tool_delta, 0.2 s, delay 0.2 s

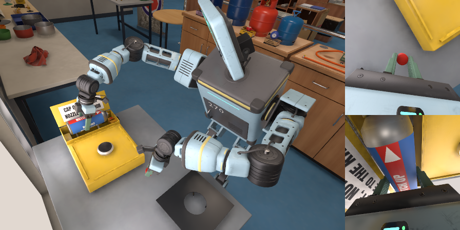R -375 685 687, -22 96 -17, 62 0 -78, 65. L -43 728 472, -35 93 4, 14 1 99, 29. Base. Camera 792, 5 66 75, 100 -8 0

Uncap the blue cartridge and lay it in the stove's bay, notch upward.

R509502524500501501490 L492500520500500500472 B500500500
